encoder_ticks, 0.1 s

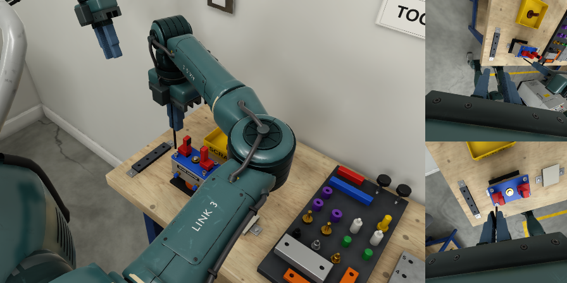R joints 97 0 -87 70 -83 96 -104, 470 66 188, -2 0 -100, -9 -100 0, 4. L joints 109 55 -95 77 -56 97 -154, 491 287 268, -9 -43 -90, 1 -90 43, 25. Torso joints 398. Base. Camera 57 -368 707, 56 45 -69, 64 -77 2
3157,2047,1062,2848,1101,3141,868,4,3294,2674,962,2928,1416,3148,301,25,398,0,0,2048

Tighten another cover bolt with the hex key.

3151,2038,1068,2839,1092,3151,566,0,3294,2674,962,2929,1416,3148,302,25,398,0,0,2048
